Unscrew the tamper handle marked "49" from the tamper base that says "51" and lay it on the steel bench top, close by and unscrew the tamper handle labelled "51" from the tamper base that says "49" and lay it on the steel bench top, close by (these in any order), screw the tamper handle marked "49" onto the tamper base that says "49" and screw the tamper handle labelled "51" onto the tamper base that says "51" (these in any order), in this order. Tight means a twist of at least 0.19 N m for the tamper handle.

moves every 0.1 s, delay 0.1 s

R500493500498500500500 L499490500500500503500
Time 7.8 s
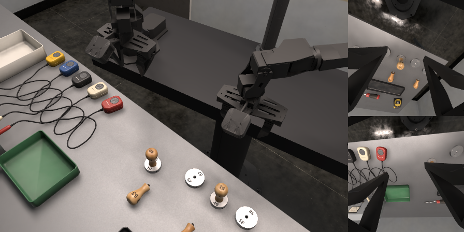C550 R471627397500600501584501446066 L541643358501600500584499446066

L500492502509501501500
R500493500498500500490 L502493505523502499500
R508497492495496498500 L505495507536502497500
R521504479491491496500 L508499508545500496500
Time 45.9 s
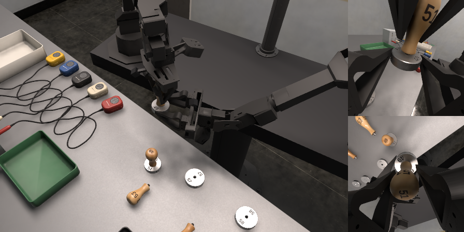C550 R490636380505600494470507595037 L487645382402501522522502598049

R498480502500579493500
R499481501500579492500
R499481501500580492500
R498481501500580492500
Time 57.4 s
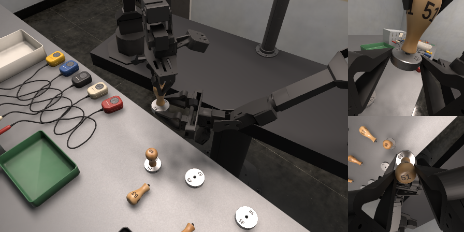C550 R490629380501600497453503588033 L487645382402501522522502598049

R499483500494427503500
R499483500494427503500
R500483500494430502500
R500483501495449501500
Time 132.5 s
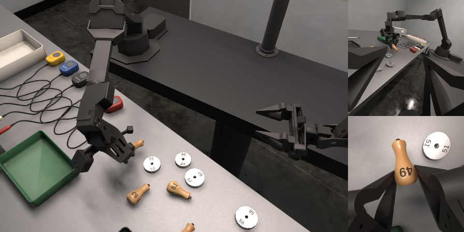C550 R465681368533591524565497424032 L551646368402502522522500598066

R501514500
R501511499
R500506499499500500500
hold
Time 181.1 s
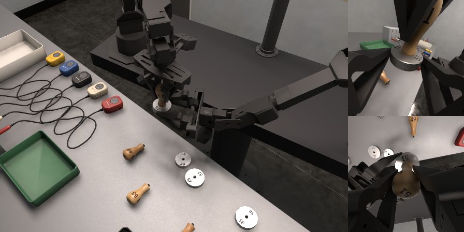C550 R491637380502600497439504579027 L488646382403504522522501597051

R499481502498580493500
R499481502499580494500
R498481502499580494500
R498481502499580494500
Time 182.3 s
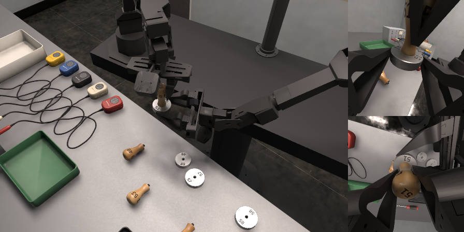C550 R491637380503600496594496465026 L488646382403503522522500598051

R501481501498579494500
R501481500498579494500
R500481500498579494500
R500481500498579494500
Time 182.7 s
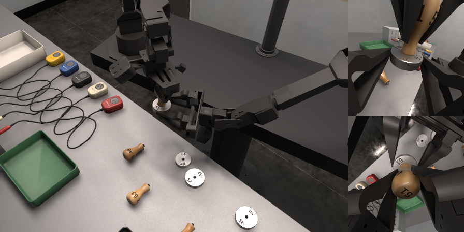C550 R491637380503600496521496402026 L488645382403503522522500597051

R500481500498579494500
R500481501498579494500
R500481501498579494500
R500481501498566494500
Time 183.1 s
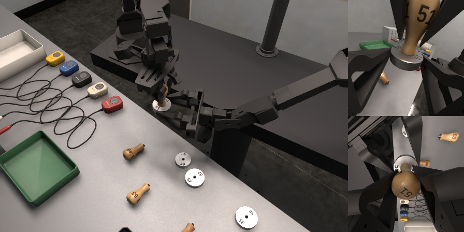C550 R491637380503600496438499422026 L488645383403503522522500597051

R500481501497542496500
R500481501496520497500
hold
hold
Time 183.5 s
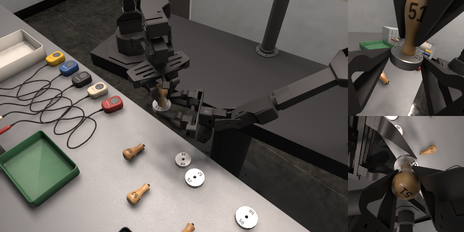C550 R491637380503600496414500449026 L488645383403503522522500597051

R500481501495501498511
hold
hold
hold
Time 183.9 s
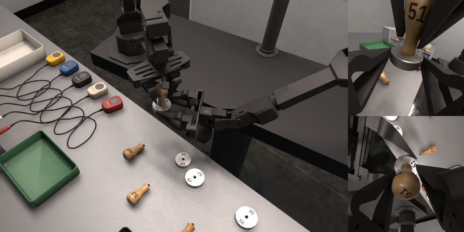C550 R491637380503600496414500449037 L488645383403503522522501597051

R499481502495487499500
R498481503495464501500
R498482503494443502500
R497481503494431503500
R497481503493427503500
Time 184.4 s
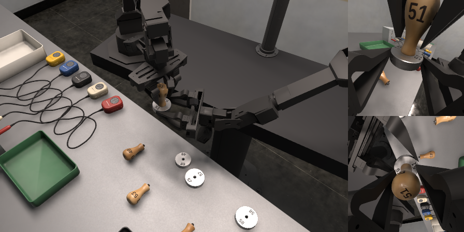C550 R491637380503600496440499420037 L488645383403503522522501597051

R497481503493427503500
R497481503493427503500
R497480502493427503500
R497479501493427503500
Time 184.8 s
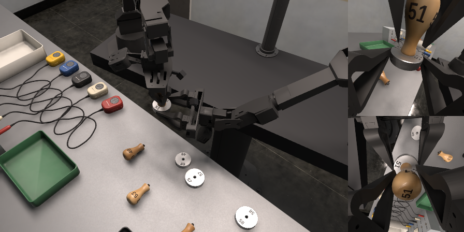C550 R491638381503600497519496402037 L488645383403503522522501597051

R498479501493426503500
R498479501493426503500
R498478501493426502500
R498479501493427502500
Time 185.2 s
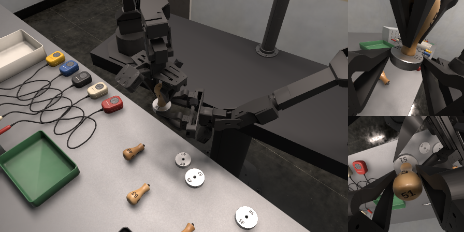C550 R490638381502600497579496439037 L488645383403503522522501597051

R498479501493427502500
R498479501493427503500
R498479501493426503500
R498479501493439502500
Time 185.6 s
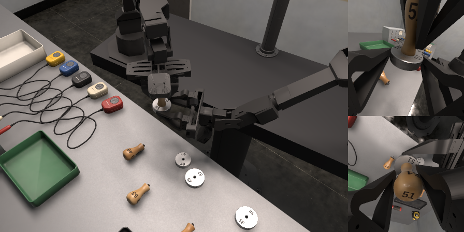C550 R490638381503600497596498527037 L488645382403503522522501597051

R499479501494461501500
hold
R499479501495494499500
hold
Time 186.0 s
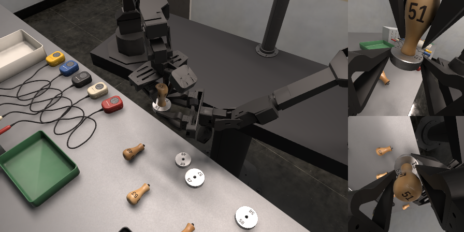C550 R490638381502600497576500565037 L488645382403503522522501597051

hold
R499479501495500499463
hold
hold
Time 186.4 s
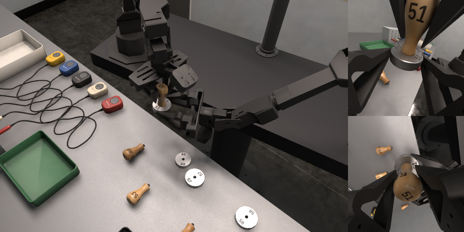C550 R490638381502600497575500566027 L488645382403503522522500598051

hold
R499482501496512498500
R500485500498535497500
R500487500499556496500
R500488500499569496500
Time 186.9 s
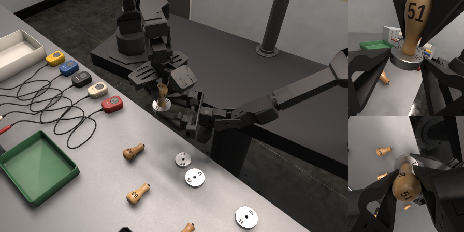C550 R490638381503600497586499551026 L488645382403503522522500598051

R500488499499572496500
R500488499499573496500
R500488499499573496500
R500488499499574496500
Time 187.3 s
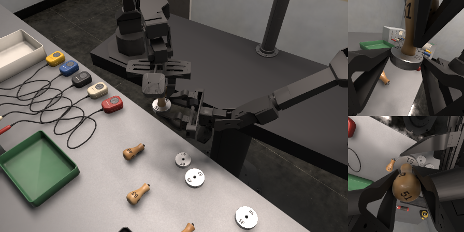C550 R490638381503600497596497474026 L488645382403503522522500598051

R499488499499574496500
R499488499499574496500
R499488498499573496500
R498488498499573496500
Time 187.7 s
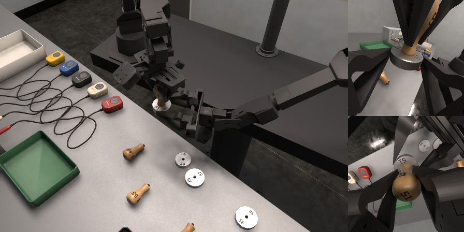C550 R491638381503600497546496411026 L488645383403503522522501597051

R498488498499574496500
R498488498499575496500
R497487498499576496500
R498487499498576495500
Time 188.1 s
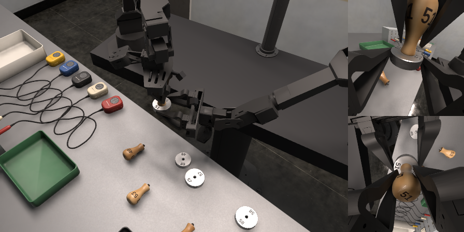C550 R490638381502600497468498405026 L488645383403503523523501597051

R500487499498564496500
R499487499497542497500
hold
hold
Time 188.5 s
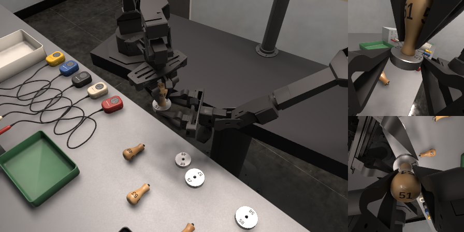C550 R490638381503600497421500439025 L488645383403503522523501597051

hold
L499480499500500504515
hold
hold
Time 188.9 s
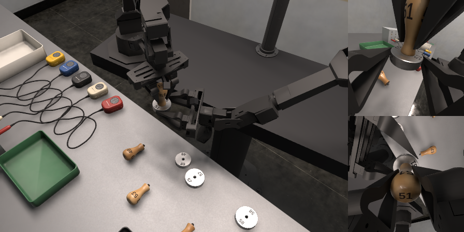C550 R490638381503600497417500445024 L488645383403503522523501597066

hold
L504476497
L512470495500500506500
L525467492
L539465489
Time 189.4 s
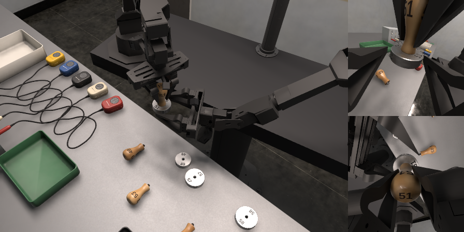C550 R490638381502600497416500445024 L489646382403504523523501597066

R498492496497499499500 L551466487
R496504489497495499500 L561472486
R494518480497492499500 L566476485
R492532470497491499500 L569478484
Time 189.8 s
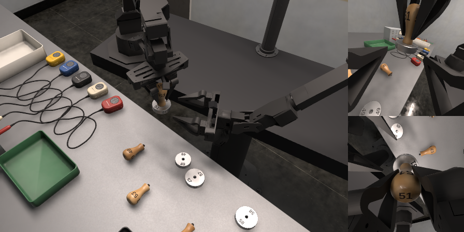C550 R490639380503600496418500443024 L504645379403503523523501597066

R490540464497491499500 L569479483
R487543460497492499500 L569480483500499505500
R484546459497492499500 L568481483
R483548460497492499500 L568483484
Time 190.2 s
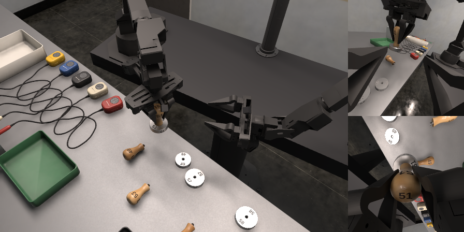C550 R487653370503600497424500435024 L525645374403502522522501597066

R484548465497492499500 L566485486
R487546472497492500500 L564487486500500504500
R492541481498494500500 L552487489501500504500
R496534490 L534487492
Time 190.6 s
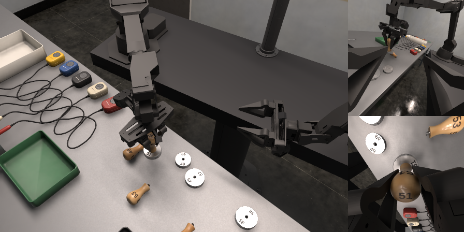C550 R482671362504600497431501428024 L544646370402502522522501598066

R499525495
R500516498
R500509498499500500500
R501502498
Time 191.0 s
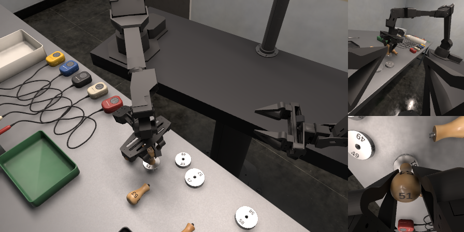C550 R482680361504600497432500427024 L550646368402502522522500598066

L502487500
R501496497
hold
hold
R501490497498500499532
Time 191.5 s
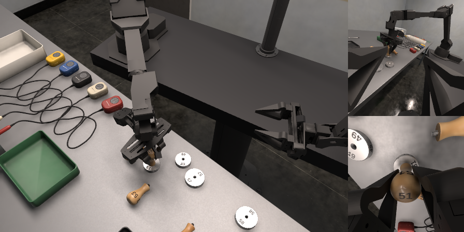C550 R482682361503600498432501427024 L550645368402502522522500598066

R501485497497500499500
R501483497
R501481497496500499500
R501469495495500499500
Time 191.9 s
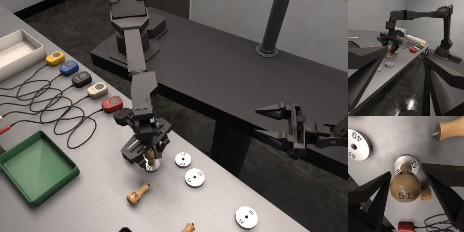C550 R482682361504600498432501427056 L550645368402502522522500598066

R500456492493500499500
R499442491
R498433490493498498500
R498440493497488496500
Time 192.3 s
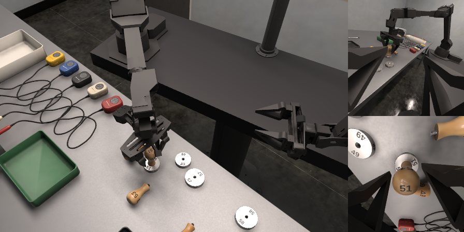C550 R482676361504600498432501426056 L550645368402502522522500598066

R496453497501474494500
R491463499503459490500
R483475501503449486500
R472491503502443483500
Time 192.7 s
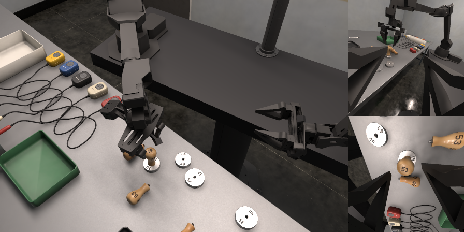C550 R481667361510599503458507410056 L550645368402502522522500598066

R464501505500442480500
R460505505498442478500
R460507505496444476500
R466509504495451477500
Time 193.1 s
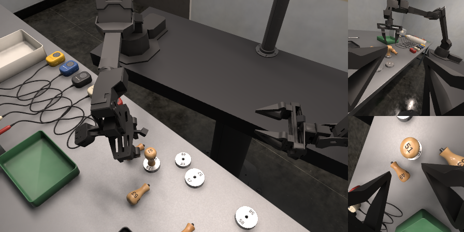C550 R471669363524596516524510403056 L550645368402502522522500598066

R474510503495460480500
R482511503496474486500
R489511502498485491500
R494506501
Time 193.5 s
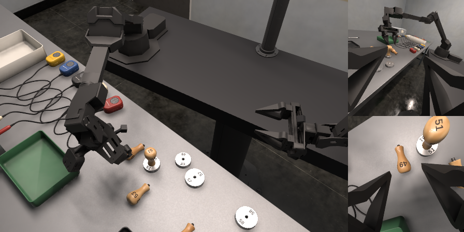C550 R462674365535590526564498423056 L551645368402502522522500598066

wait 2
R499495498
R500495498498500500500
R504494498496500500500
R508495499494501501500
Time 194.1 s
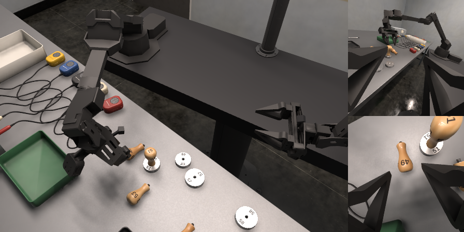C550 R462676366536589527565497424056 L551645368402502522522500598066

R511498500493501501500
R512496500
R510491498
R508489498493500500500
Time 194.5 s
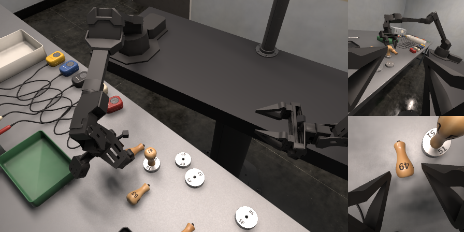C550 R464683367536590526564497423056 L551645368402502522522500598066

R505484496
hold
R503476493
hold
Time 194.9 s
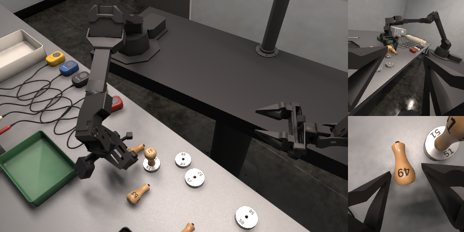C550 R465686368536590526564497423056 L551645368402502522522500598066

R502475493494500500460
R502475493494500500460
R502474493494500500460
R502474493494500500490
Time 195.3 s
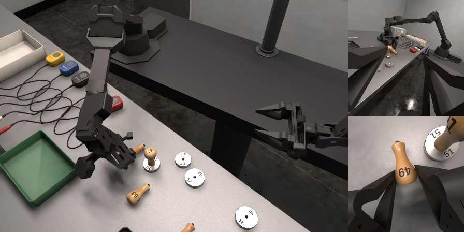C550 R466686369536590526564497423033 L551645368402502522522500598066

R502472492494500500490
R502463491493500500490
R503452490
R503448491490499502500
R503449492486498504500
R504449493481497507500
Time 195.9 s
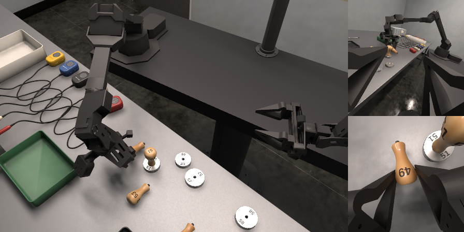C550 R466682368535590525564496423033 L551645368402502522522500598066

R506447494476496510500
R511440494471496514500
R516434493467496518500
R524435493464495520500
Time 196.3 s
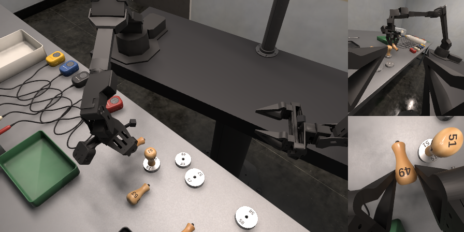C550 R467673368524597508567489427033 L551645368402502522522500598066

R532441493463494522500
R541453492464493522500
R549465492465493523500
R553481492468492524500
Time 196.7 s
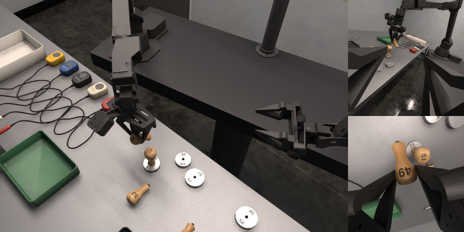C550 R476663366501597477574484435033 L551645368402502522522500598066

R554493493471492525500
R554495494472491526500
R553495493472492528500
R550500492473493528500
